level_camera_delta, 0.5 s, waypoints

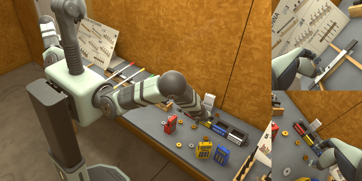R 300 892 791, 0 100 0, 67 -1 74, 33, tips 13 17 104, 20 62 105, 5 62 105, -8 34 55. L -448 956 1514, 0 100 -1, -69 -1 -73, 20, tips 13 -24 104, 20 -56 105, 5 -56 106, -8 -34 55. Base. Camera 1031, -1 65 76, 100 2 0

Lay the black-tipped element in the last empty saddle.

R500500500500500500499t500500500i500500500m500501500r500500500 L500548498501499500501t500500500i500499500m500502500r500500500 B500500500
